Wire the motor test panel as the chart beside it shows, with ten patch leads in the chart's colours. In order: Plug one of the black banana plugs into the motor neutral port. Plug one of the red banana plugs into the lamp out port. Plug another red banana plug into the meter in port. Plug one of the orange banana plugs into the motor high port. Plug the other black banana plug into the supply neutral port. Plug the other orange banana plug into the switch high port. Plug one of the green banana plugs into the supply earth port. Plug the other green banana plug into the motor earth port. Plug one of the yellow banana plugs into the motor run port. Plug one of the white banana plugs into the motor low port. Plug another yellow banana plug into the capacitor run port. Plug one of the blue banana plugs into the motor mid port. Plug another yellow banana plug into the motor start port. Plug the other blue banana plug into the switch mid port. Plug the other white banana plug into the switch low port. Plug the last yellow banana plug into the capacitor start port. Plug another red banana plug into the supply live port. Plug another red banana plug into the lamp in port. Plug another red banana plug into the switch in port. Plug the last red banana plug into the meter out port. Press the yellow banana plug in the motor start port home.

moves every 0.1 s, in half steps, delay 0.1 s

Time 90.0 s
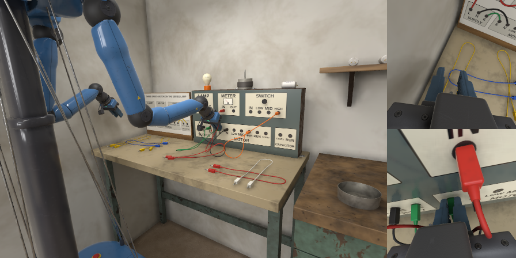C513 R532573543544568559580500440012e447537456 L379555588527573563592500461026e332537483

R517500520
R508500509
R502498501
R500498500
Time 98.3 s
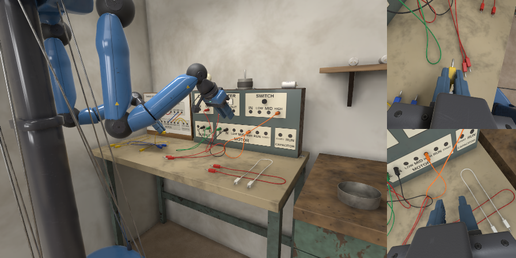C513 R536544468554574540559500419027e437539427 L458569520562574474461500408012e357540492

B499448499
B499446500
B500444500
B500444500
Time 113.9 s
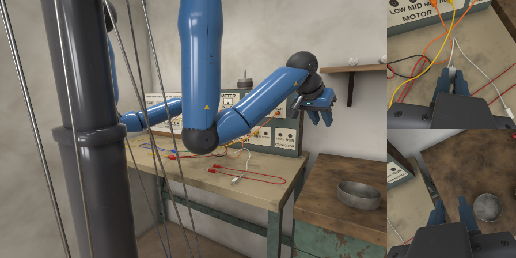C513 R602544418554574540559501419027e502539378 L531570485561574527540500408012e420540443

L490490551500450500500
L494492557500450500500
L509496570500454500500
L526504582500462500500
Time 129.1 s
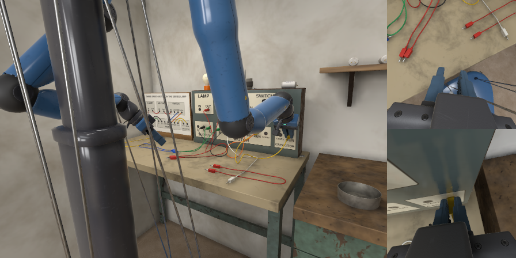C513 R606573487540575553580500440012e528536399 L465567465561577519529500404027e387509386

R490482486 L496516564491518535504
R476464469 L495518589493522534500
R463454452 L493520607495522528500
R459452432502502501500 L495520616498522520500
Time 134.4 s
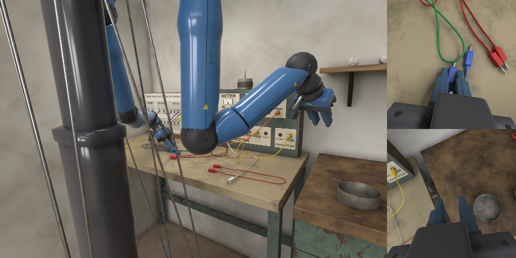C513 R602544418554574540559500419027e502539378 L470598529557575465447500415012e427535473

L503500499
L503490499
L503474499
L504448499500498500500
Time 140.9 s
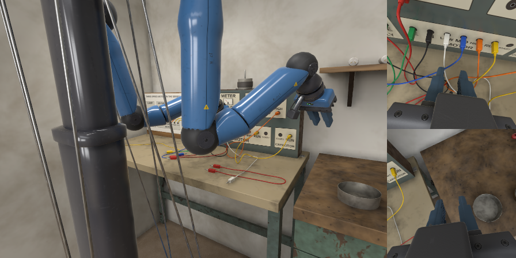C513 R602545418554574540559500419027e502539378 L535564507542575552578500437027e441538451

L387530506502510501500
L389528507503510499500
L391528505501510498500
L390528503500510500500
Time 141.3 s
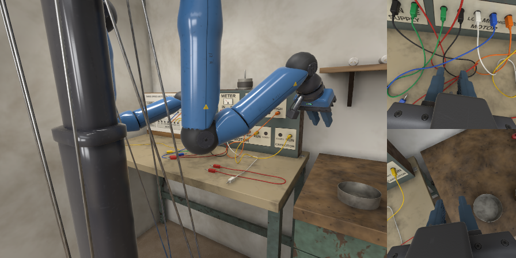C513 R602544418554574540559500419027e502539378 L510570508546574549573500431027e418540441

L389528505500510500500
L391530505502510501500
L398534505502510501500
L419544504500508500500
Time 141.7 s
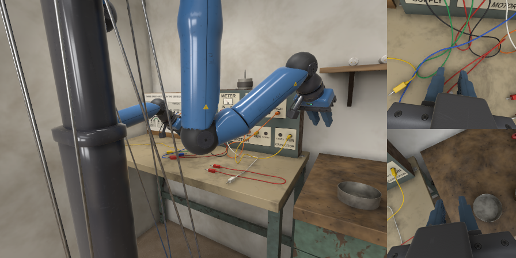C513 R602544418554574540559500419027e502539378 L486576509551574545567500425027e404536424

L440552504502506501500
L468546502
L491534501
L499518502
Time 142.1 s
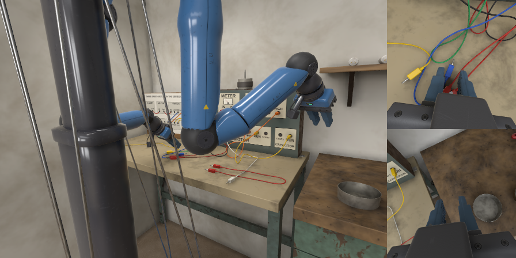C513 R602544418554574540559500419027e502539378 L475586510552573543564500423027e407533414

L500504500
hold
hold
R489502509499494502500 L497494489498502499500
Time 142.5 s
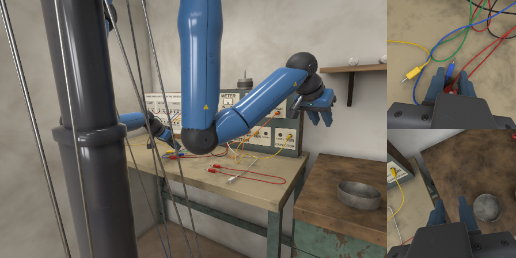C513 R602544418554574540559500419027e502539378 L475588510552573543564500423027e407533414

R475506519497484501503 L494486473497504501500
R456512534497470503500 L487476448499506502500
R436516549497458503505 L482468425500510500500
R425518558495450503500 L479460409500516500500
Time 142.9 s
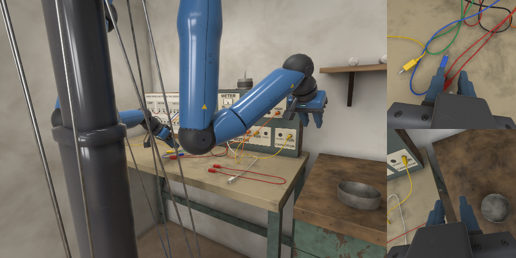C513 R594547424545576547572500430032e500539377 L473584501553574541561500421027e404531410

R420518561494448505500 L478456403499518502500
R411522568496448505500 L479456401497518501500
R405524575497448503503 L480458405497520501500
R399526579499452502500 L483462415499526502500
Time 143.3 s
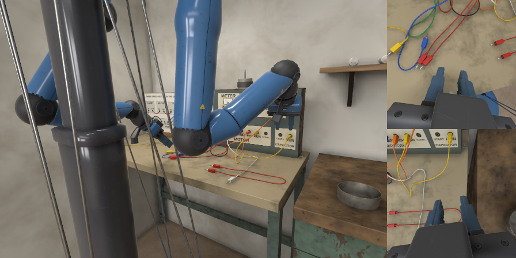C513 R575551438523579557593500464035e497539374 L468574479557575533550500413027e391519397

R397526580502456501500 L484466424499528502500
R397526580502460501500 L488476444498524499500
R399524579504464501500 L496486467498516499500
R401524580506466502500 L500494485500508500500
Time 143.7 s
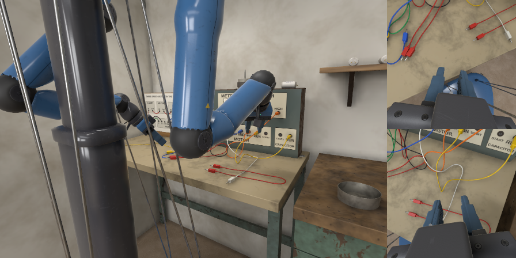C513 R550558458501578562600500499035e497538367 L465567464562576521532500405027e385508387

R401524582506468500500
R399524581506468500500
R399524581506468502500
R401524582505468504500
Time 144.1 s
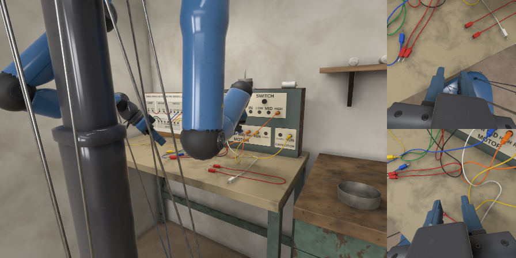C513 R530563474487576563598499520035e502539366 L465567464562576520531500405027e385508386

R401524580505468504500
R402524578506468502500
R402524578504466501500
R402522578503462503500
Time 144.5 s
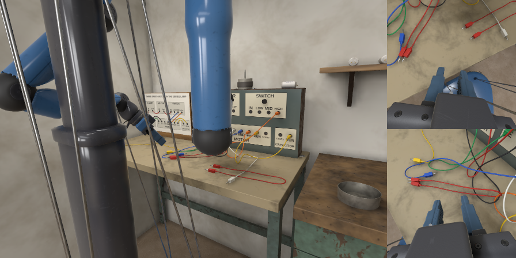C513 R508569491471574561590500544035e509540376 L465567464562576520531500405027e385508386

R404522578501460503500
R406522577500458500500
R407522575500456500500
R410522572500454500500
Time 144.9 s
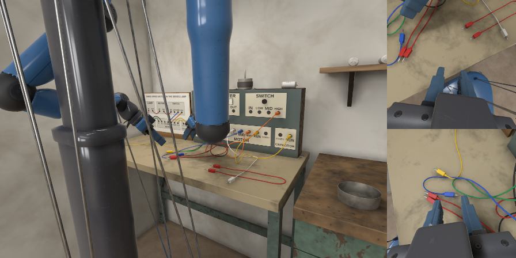C513 R486574508453574549572500570035e511538397 L465567464562576520531500405027e385508386

R417524568500454500500
R432536556499462497500
R449546542499472497500
R474542523500484500500
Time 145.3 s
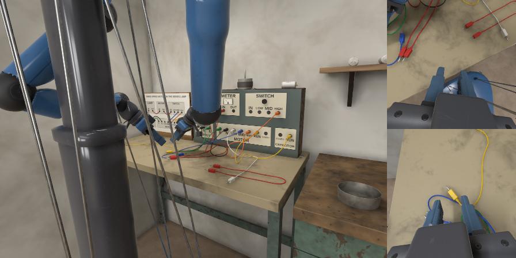C513 R469582521441574531546500589035e508530421 L465567464562576520531500405027e385508386

R494530506
R504516501
R504504501
hold
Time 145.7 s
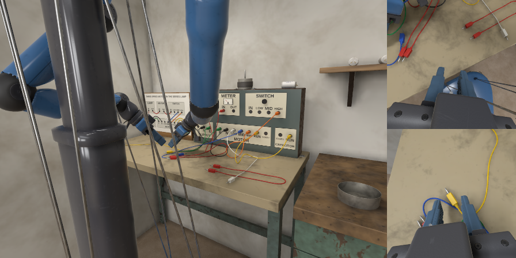C513 R467588523439574528542500591035e507526429 L465567464562576520531500405027e385508386

hold
R488508505
R479518508
R475528511501500498500
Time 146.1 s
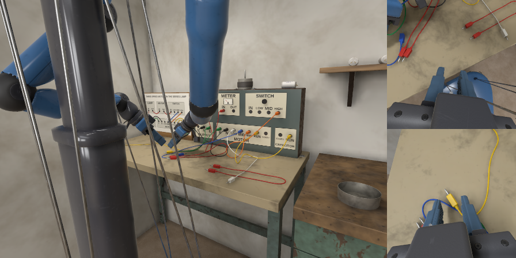C513 R465589524439574528542500591035e507525429 L465567464562576520531500405027e385508386

R476534509
R484530505
R495522503500502500465
hold
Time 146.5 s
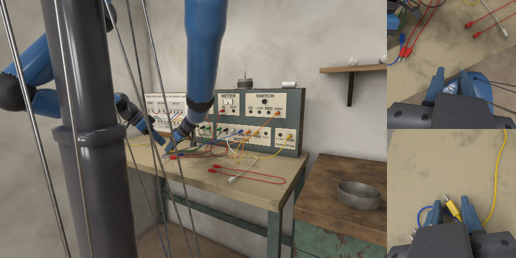C513 R461596525440575528542500591035e504521435 L465567464562576520531500405027e385508386

R500502500
hold
hold
hold
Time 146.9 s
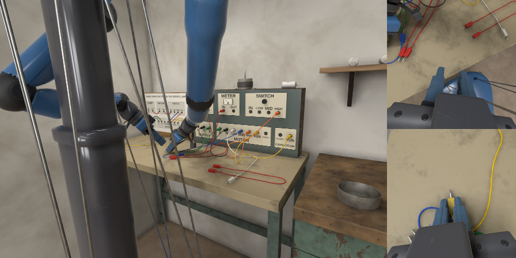C513 R461597525440574529543500590012e504521436 L465567464562576520531500405027e385508386

R500498500
R500488500
R503472499
R505448497500502500500
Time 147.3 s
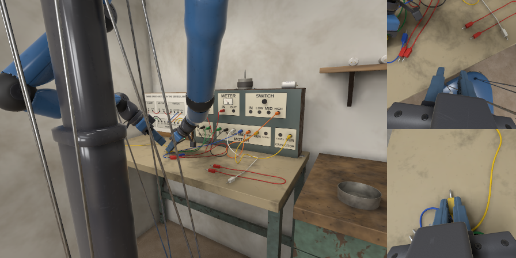C513 R461595525440575529543500590012e504521435 L465567464562576520531500405027e385508386

R515430492500506500500
R545438477500520500500 L500498500
R576454459500536500500
R594470450499544502500
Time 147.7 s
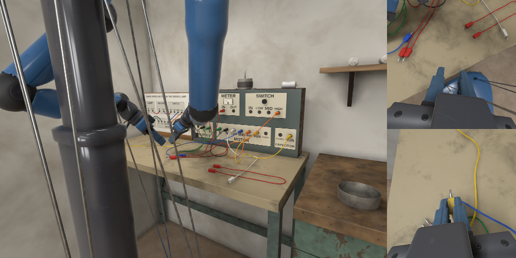C513 R468582522444575535553499585012e506528424 L465567464562576520531500405027e386508386

R603482447499548502500
R605486447500550500500
R605486447500550500500
R606486445500550500500
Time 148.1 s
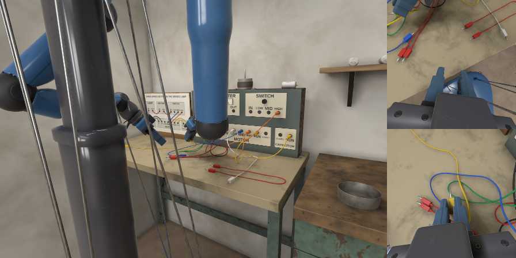C513 R491577510460575553580500560012e510537402 L465567464562576520531500405027e386508386

R606486445500552500500
R607486446501552498500
R609486447501552498500
R610486445500552500500
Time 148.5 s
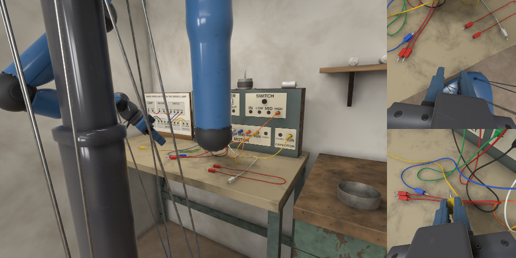C513 R515573498483575565597500525012e510540383 L465567464562576520531500405027e386508386

R610488445500552500500 L500500500
R610486445498552499500
R610486445498552499500
R610486445501552498500
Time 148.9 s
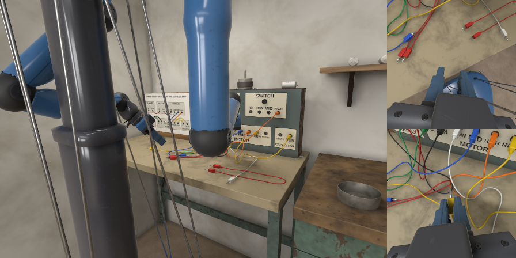C513 R539570485509575566599501486012e507540373 L465567464562576520531500405027e385508386

R612486445501552498500
R613488456498550499500
R612494473498546499500
R599504513499532497500
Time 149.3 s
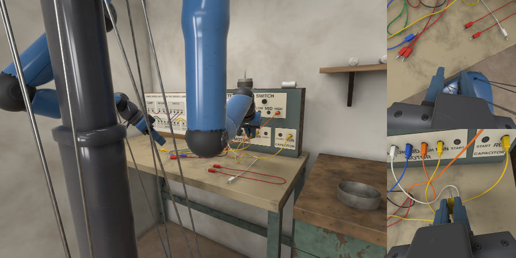C513 R563567475533575558587500450012e505539372 L465567464562576520531500405027e385508386

R581512549501518498500
R566516569500508500500
R547518576
R509516570
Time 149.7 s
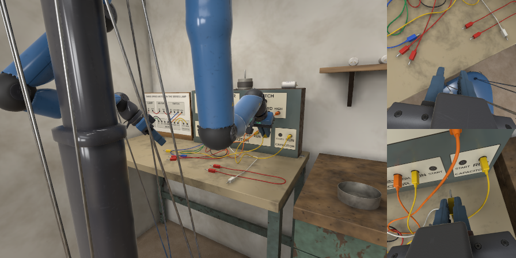C513 R581570488540575553580500440012e516539389 L465567464562576520531500405027e385508386

R479512560
R483508541
R499504523
R503502509
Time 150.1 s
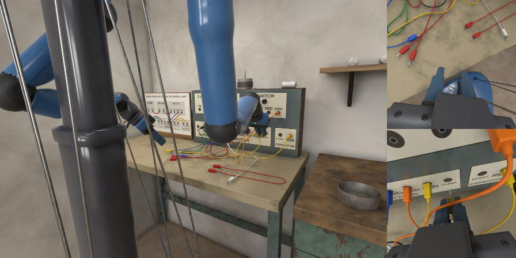C513 R578572497540575553580500440012e518538395 L465567464562576520531500405027e385508386

hold
R500502500
hold
R499500502
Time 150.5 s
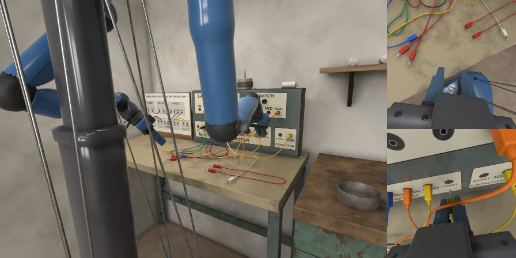C513 R579572497540575553580500440012e518538396 L465567464562576520531500405027e385508386

R506498508503500497500
R514498515508500494500
R515500518
R513500519503498499500
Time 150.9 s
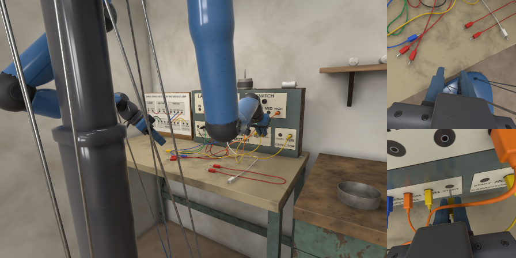C513 R581572500542572556580500440012e519538396 L465567464562576520531500405027e385508386

R513498519
R513500519
R515500519
R515500519
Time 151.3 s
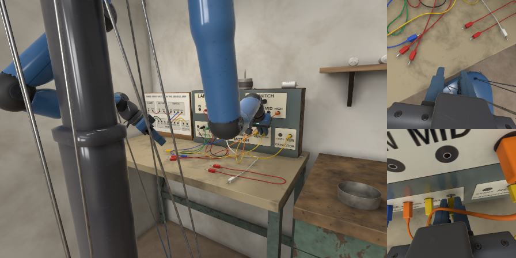C513 R583572503541572556580500441012e521537400 L465567464562576520531500405027e385508386

R518500523
R517500524
hold
R517500520503500497500
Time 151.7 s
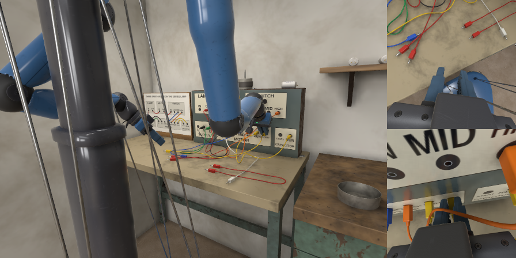C513 R584572504541573555580500441012e522536403 L464567463562576520531500405027e385508386

R507500511
R502500501
R500500500
hold
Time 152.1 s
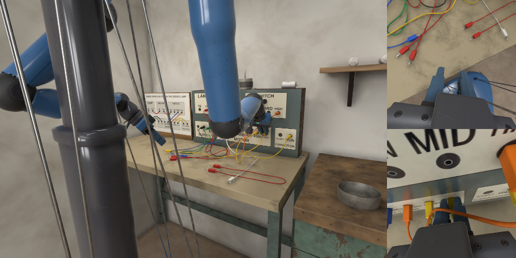C513 R584572504541572556580500441012e521537401 L465567464562576520531500405027e385508386

hold
hold
R501500503500500500515 L498506506498494506497
R500498500 L498510518497490510493
